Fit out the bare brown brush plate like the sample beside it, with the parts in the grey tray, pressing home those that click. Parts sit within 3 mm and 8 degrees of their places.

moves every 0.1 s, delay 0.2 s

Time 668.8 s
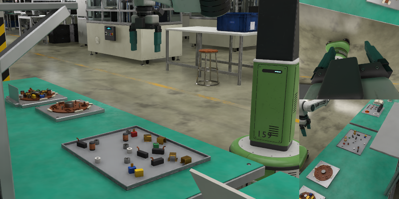C514 R494546606500600500415500552094e547498544

hold
B501500499
B505499496
R500500500 B510498492
B515498488
B519498485
B523497482
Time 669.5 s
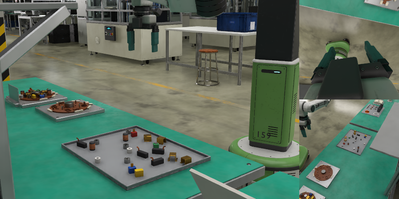C514 R491546606500600500416500554094e544498543

B527496479
B530495476
B532494474
B534494472
B536494471
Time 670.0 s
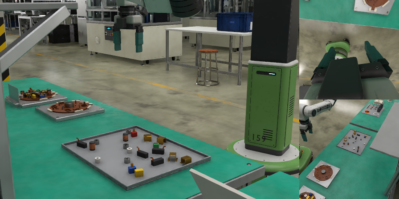C514 R476546608500600500420500560094e525498540

B537494470
B538494470
B537494470
B536494471
B534495473
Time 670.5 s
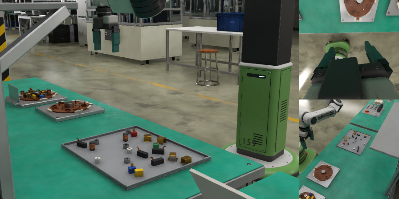C514 R455546612500600500428500569094e496498539

B531495475
B529495477
B526496479
B522497482
B517498486
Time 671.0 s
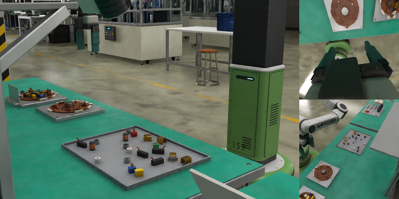C514 R437546617500600500435500576094e470498541

B513498490
B508499494
B503499497
hold
hold
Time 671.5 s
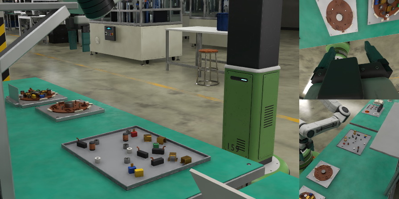C514 R429546620500600500438500579094e457498543

hold
hold
hold
R502500491
R505501480
R508502467
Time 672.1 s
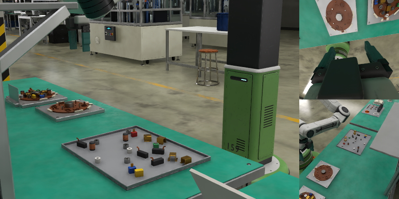C514 R429546620500600500438500579094e457498543

R510502457e529499464
R512503450e535496459
R512503447e539496460
R512503446e542495462
R513503446e544493465
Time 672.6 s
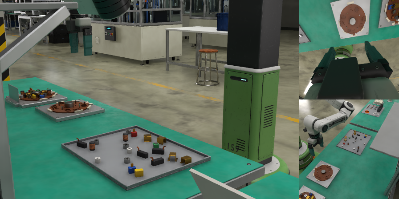C514 R435548598500600500438500579094e470498527

R513503447e544491469
R512502447e545490472
R512503447e545489476
R513503447e545488479
R513503447e544488483
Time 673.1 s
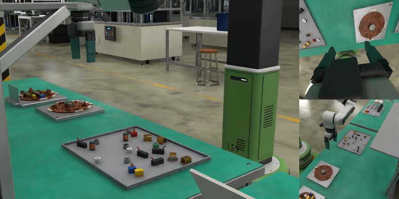C514 R441549569500600500438500579094e494495509

R512503446e543488486
R512503447e540488489
R512503447e537488492
R512503449e533490495
R511503452e529490496
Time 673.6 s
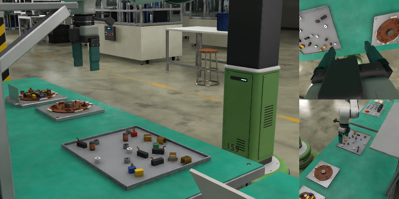C514 R448551540500600500438500579094e518488500

R509502463
R506501475
R503500488
hold
hold
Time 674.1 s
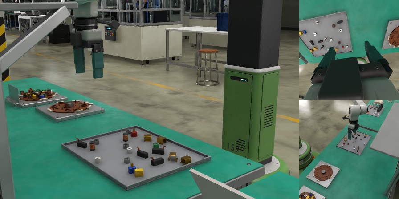C514 R453553520500600500438500579094e532484498

R500500500
hold
R501501497500500500460
R502504490500500500460
R504510480500500500460
R506515470500500500460
R508519462500500500460
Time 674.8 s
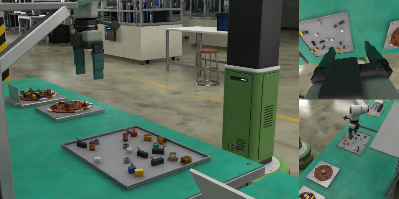C514 R453553517500600500438500579091e533484498

R509522459500500500460e509503502
R509525458499500500460e506504502
R509526458499500500467e503507503
R509528460e500510504
R508531462e497512505
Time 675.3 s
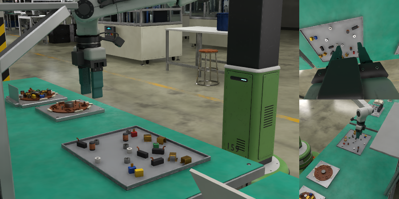C514 R458564497500600500438500579046e538486500

R507534467e493514506
R506536473e490515506
R504533480e489515506
R502528489e491513506
R500521497
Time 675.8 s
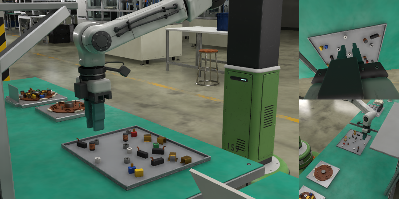C514 R462582478501600500438500579022e535493502

R500515499
R500509500
hold
hold
hold
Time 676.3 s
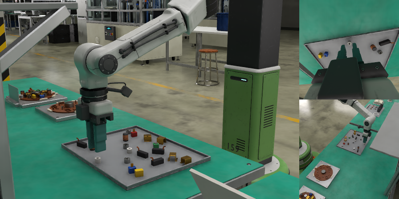C514 R463593475501600500438500579022e531499505

hold
R500504501
R500509501
R500512501
R500513500
R500511500
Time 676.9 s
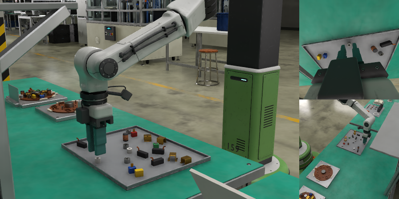C514 R462596475500600500438501579022e530500506

R500508500
R500504500
hold
hold
R500500500500500500477
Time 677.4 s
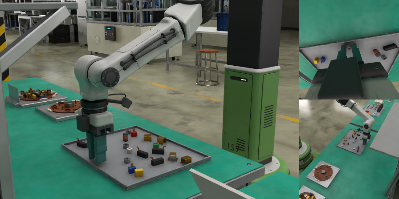C514 R462600475500600500438501579022e528502507

hold
hold
hold
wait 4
R500491501
R500480501
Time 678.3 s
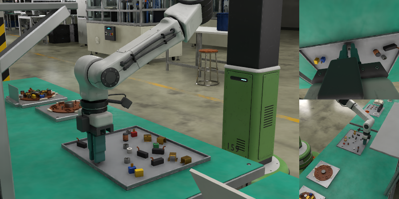C514 R462600475500600500438501579013e528502507

R499467503e512482490
R496458508e514477489
R492455517500501500500e511478490
R487458526500502500500e508481492
R483465535501503500500e500485493
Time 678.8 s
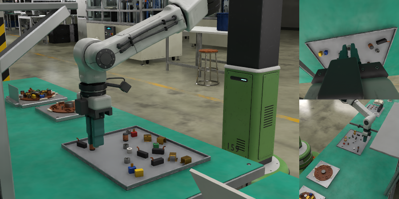C514 R462587477500600499438501579013e533496504

R480472540501503500500e493490495
R479479544501503500500e488495497
R478484546500503500500e483498498
R477489547500503500500e478500499
R476492548501503500500e474502501
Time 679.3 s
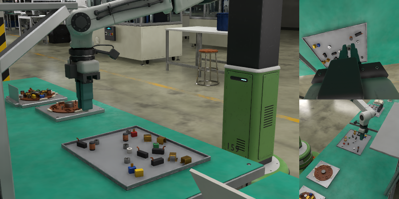C514 R452570496500600500442500582013e532489500

R476495548501503500500e472505503
R476496548500503500500e469507505
R477498548500503500500e467507506
R477499548500503500500e465506508
R476500548500504500500e464507511
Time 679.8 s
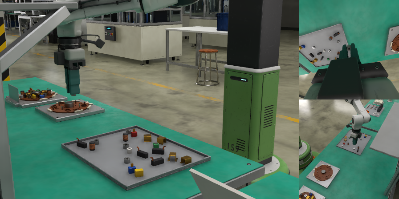C514 R439566522500600500447500585013e518490501

R476500549500504501500e463507513
R477500549501503501500e462507515
R477499548501503500500
R476499548500503500500
R477500548500503500500
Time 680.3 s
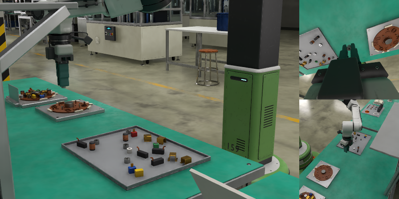C514 R426565548500600500452500588013e497494507

R477500548500503500500e461502525
R477500548500503500500
R477499546500503501500
R479500543500503501500
R484499533500503501500
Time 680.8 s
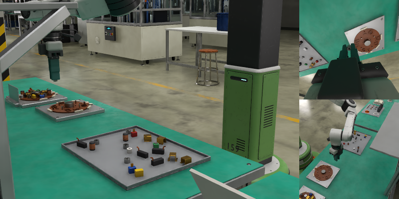C514 R413565574500600500458500591013e475496521

R489499522e483497515
R495500510
R499500503
hold
hold
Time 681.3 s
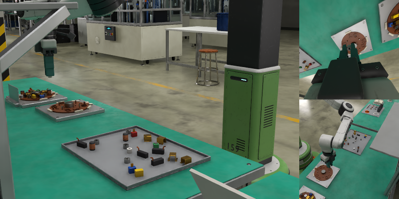C514 R406565590499600499461500592013e464496532

R500509500
R501520500
R501533501
R501542501
R500541501500500500500e503515512
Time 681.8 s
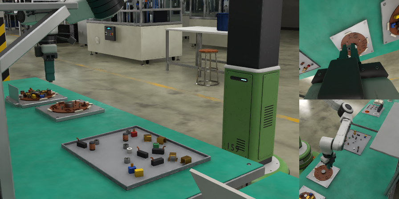C514 R406571590499600500461500592013e465498533

R500533500e501510510
R500523500
R501515500
R501507500
hold
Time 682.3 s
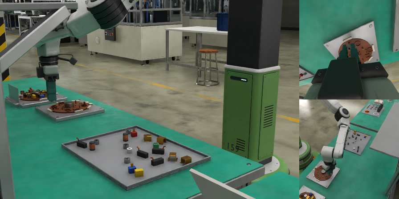C514 R406589590500600500461500592013e466506538

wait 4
R499499500
hold
hold
hold
R501501500
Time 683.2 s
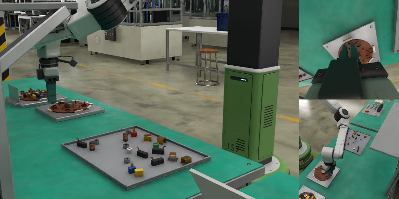C514 R406590590500600500461500592013e466507539

R501503500
R501505501
R501505501
R501505500
R500506499
R500506500
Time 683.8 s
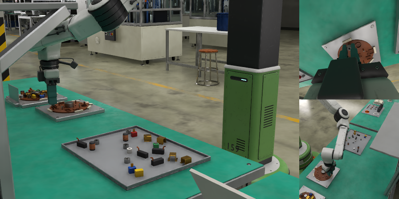C514 R406592590500600500461500592013e467508540

R500505501
R500505500
R500506500
hold
R500501500
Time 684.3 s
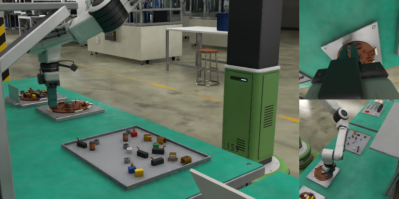C514 R406595590500600500461500592013e467509541

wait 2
R500504500
R500507500
R500510500
R501511500
R501511500
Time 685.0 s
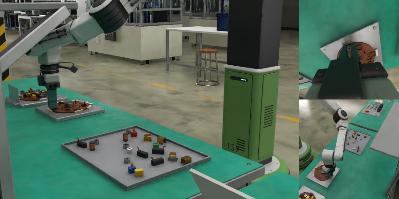C514 R406596590500600500461500592013e467509541

hold
hold
hold
R501504500
R501500500500500500510
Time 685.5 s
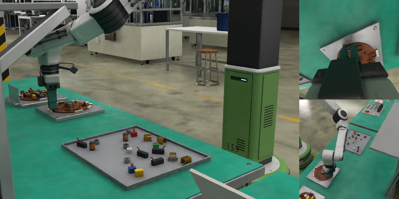C514 R406597590500600500461500592013e467510542

R501499501500500499505
hold
hold
hold
hold
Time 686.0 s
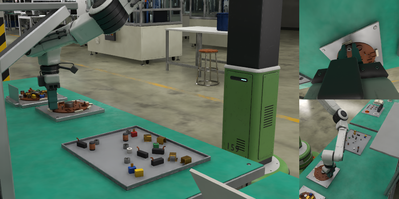C514 R406597590500600500461500592018e467510542

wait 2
R500491500e498494495
R501481498500501500500e499490489
R508472488500504500500e507488478
R517470478500507500506e516487469
R525477467500510500500e526488463
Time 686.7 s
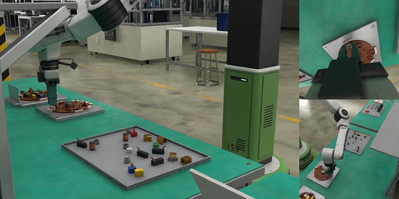C514 R407591589500600500462500593018e467508540

R531489460500512500500e533490462
R534496456500513500500e537491463
R534498456500513500500e538490466
R534499457500513499500e539489470
R533500456500513499500e539486473
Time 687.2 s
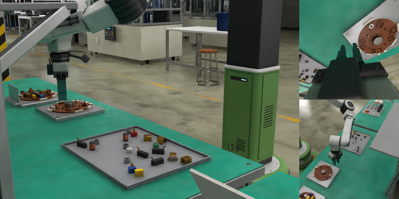C514 R422583569499600500482500598024e481502520

R533500456500513500500e540485475
R534500456500513500500e540483477
R534500456500513499500
R533500456500514499500
R534500456500514500500
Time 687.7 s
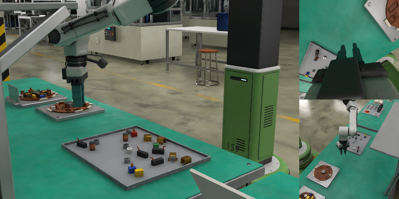C514 R441583545499600500507500600024e504494505

R534500456500513500500e538480488
R533499456500513500500e535479490
R533499456500513500500e534481493
R534500456500513500500e534484496
R534501456500514500500e532485498
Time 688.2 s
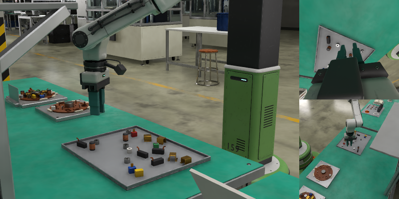C514 R459583521499600500532500595024e525484498

R533503457500514500500e530488500
R532505457499513500500e526492502
R529512462499512500500e521501504
R525519469500510500500e514508505
R515520482500506500500
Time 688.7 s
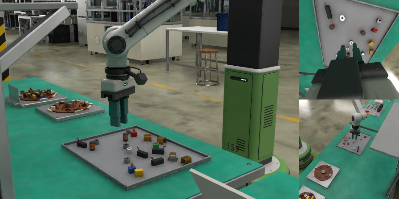C514 R477585498500600500554500584024e542476497

R505516493
R501510499
hold
hold
hold
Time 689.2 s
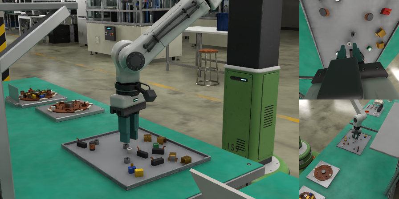C514 R483593491499600500561500580024e546481499

R500505501
R500509501
R500512501
R500512500e499514505
R500511500e502515506
R500509500e501513505
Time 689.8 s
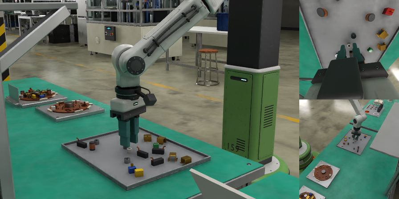C514 R483596491499600500561500580024e545484500

Re501507503
hold
hold
R500500501500500500476
hold
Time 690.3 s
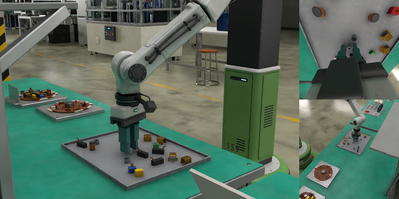C514 R482600491499600500560500580024e545489502

hold
hold
hold
hold
hold
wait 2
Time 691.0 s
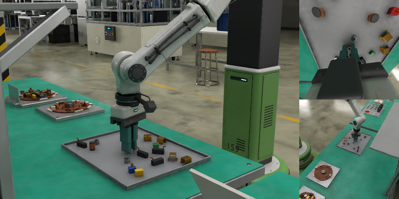C514 R482600491499600500560500580014e545489502

hold
R500491500
R499481501
R496471509
R492466520
R486471533
R482481543e487491494
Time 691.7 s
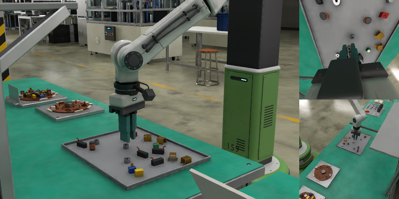C514 R481591494499600500560501580014e547484501

R480489548
R480494549
R479497550
R479499550
R479500549
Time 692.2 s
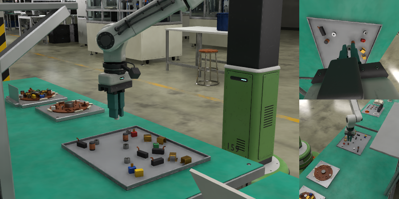C514 R471583518499600500560500580014e541481498

R479500550e465517505
R479499550
R480499549
R480500549
R479500550
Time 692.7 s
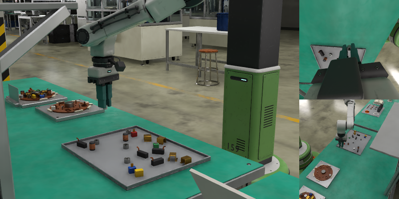C514 R460583545500600500560500580014e524490501

R479500550
R479500549500501500500e458518521
R479500549
R480500550
R480499549
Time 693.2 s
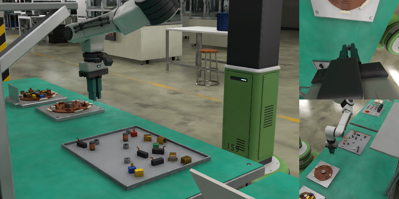C514 R448583572500600500561500579014e503502510

R479499549
R479501549
R480503548e466510537
R483508541
R487514532
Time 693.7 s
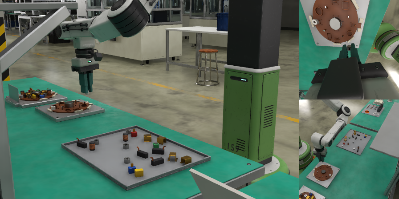C514 R437583599500600500561500579014e482511528

R493515518
R498513506
R500507500
hold
R500500500
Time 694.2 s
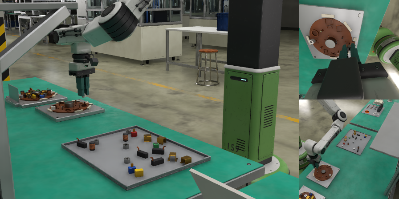C514 R432590610500600500561500579014e474515540

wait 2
R501502500
R501504500
R501505500
R501505500
R500506500
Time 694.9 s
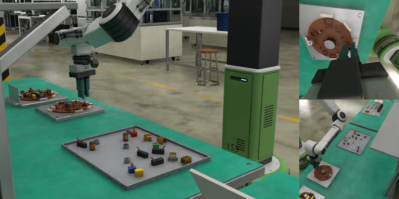C514 R432592610500600500561500579014e475516541

R500506500
R500505500
R500505500
R500505500
R500505500
